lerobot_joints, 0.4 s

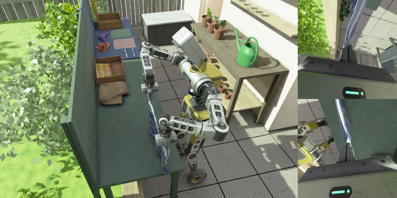R joints 113 19 -100 104 110 -81 -2, 379 -13 1109, 1 4 -100, 99 -10 1, 1. L joints 94 71 -87 103 72 -106 -67, 427 438 1088, 4 38 -92, -100 10 0, 2. Torso joints 482. Base. Camera 710 1070 2112, -21 -72 -66, -95 31 -3
{"right_j1.pos": 113.0, "right_j2.pos": 19.2, "right_j3.pos": -100.0, "right_j4.pos": 103.9, "right_j5.pos": 110.4, "right_j6.pos": -80.9, "right_j7.pos": -2.4, "right_grip.pos": 1, "left_j1.pos": 94.4, "left_j2.pos": 70.7, "left_j3.pos": -86.9, "left_j4.pos": 103.0, "left_j5.pos": 72.3, "left_j6.pos": -106.1, "left_j7.pos": -67.2, "left_grip.pos": 2, "t1.pos": 482.4, "forward.pos": 0.0, "left.pos": 0.0, "turn_left.pos": 0.0}

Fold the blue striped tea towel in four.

{"right_j1.pos": 109.6, "right_j2.pos": 18.3, "right_j3.pos": -101.3, "right_j4.pos": 97.5, "right_j5.pos": 108.0, "right_j6.pos": -80.7, "right_j7.pos": -7.7, "right_grip.pos": 0, "left_j1.pos": 92.1, "left_j2.pos": 65.3, "left_j3.pos": -87.6, "left_j4.pos": 95.4, "left_j5.pos": 70.2, "left_j6.pos": -102.9, "left_j7.pos": -68.6, "left_grip.pos": 0, "t1.pos": 482.3, "forward.pos": 0.0, "left.pos": 0.0, "turn_left.pos": 0.0}
